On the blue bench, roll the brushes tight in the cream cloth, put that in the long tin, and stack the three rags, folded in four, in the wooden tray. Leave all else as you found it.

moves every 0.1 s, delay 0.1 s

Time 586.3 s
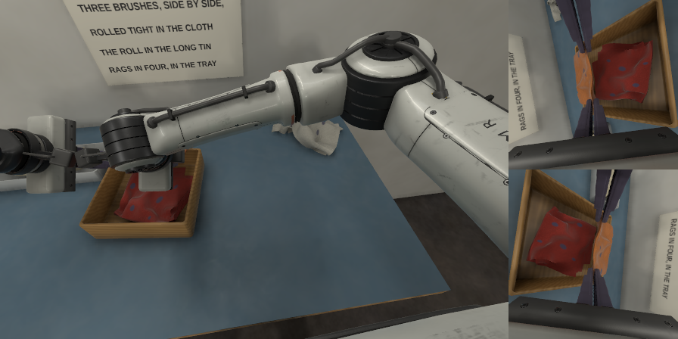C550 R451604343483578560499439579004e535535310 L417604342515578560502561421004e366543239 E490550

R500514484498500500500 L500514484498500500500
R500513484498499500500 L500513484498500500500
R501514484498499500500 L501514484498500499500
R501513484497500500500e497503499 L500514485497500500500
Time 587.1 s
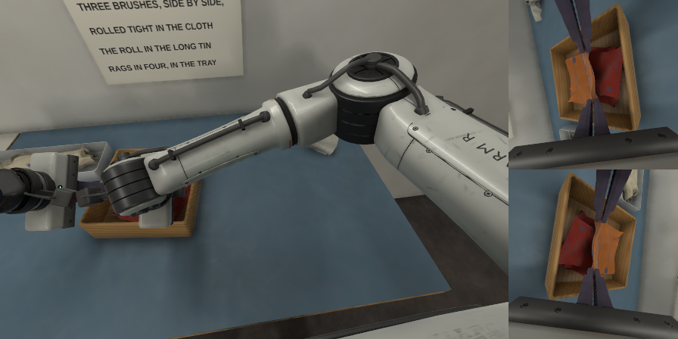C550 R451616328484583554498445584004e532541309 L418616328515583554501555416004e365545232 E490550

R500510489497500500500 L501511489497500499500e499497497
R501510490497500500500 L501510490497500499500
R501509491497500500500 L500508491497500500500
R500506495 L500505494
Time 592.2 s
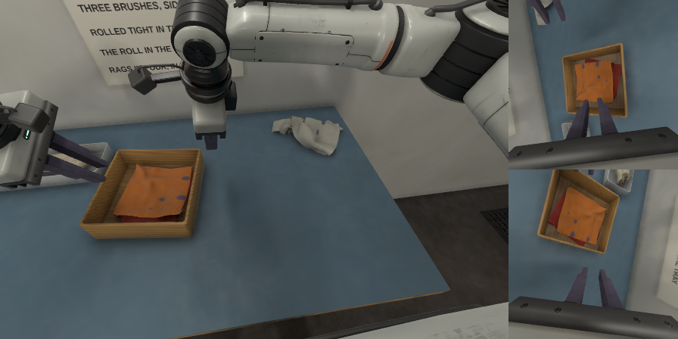C550 R478587347486592536487463592028e562528314 L422591326513592536508535407020e367536243 E490550

R529499532501497497500 L507495507500499500500
R528501531502497497500 L508495507500499500500
R527502531502498497504 L509495508500498500500
R527502531502498497500 L509496509
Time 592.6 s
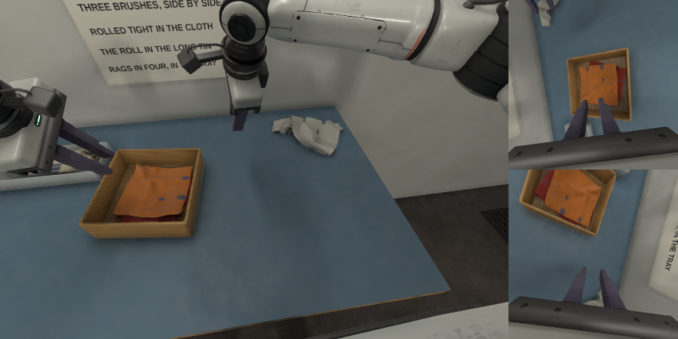C550 R491587361488592537481462590032e571528313 L426589329512593536509535407025e369535248 E490550

R527502532503498497500 L510497509499499501503
R527503532503498496500 L511497508
R527505533503498496504 L511497508500499501504
R526506533503498496500 L511498508
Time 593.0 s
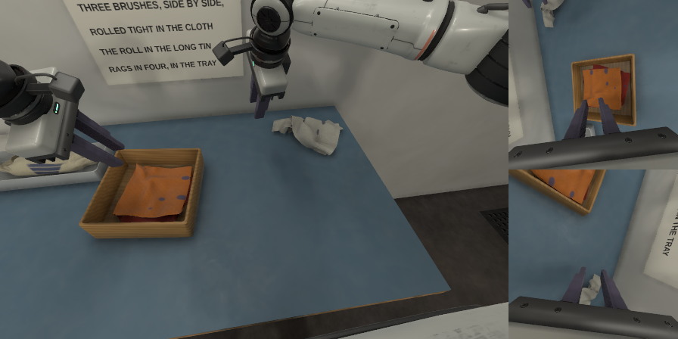C550 R503588375491592539476460588036e575530312 L430587333511593535511534407025e372534254 E490550

R525507530502498496500 L511499508500499500500e507495511
R515505518e500500500 L507500505500499500500
R504501506
L500500500
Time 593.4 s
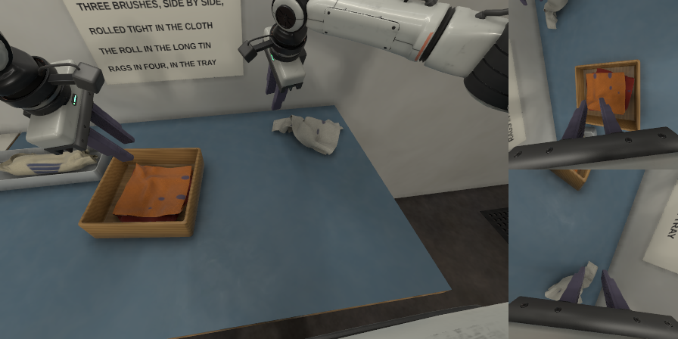C550 R513591387494591541471459587040e575531312 L434586336510593535512534407029e375532259 E490550

R499500499501500500500
hold
hold
R503512508500502501496
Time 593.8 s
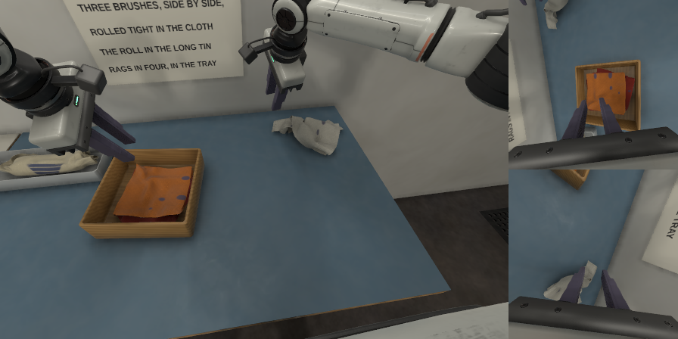C550 R513591387495591542471458586040e576531312 L435587336510593535512534407029e376532259 E490550

R505523515501504502500
R506528517501504502496
R505526516501504502500
R505525515501504502500
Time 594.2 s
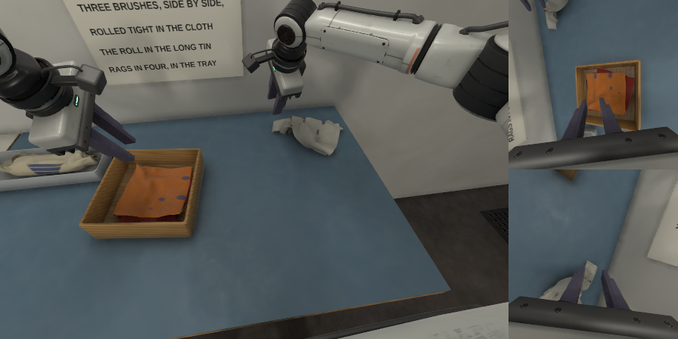C550 R515599392495590543476457587040e574536313 L435587336510593535512534407029e376532259 E490550

R505525515501504502500
R504525514500504502500
R504524513500504502496
R503524513500503502500
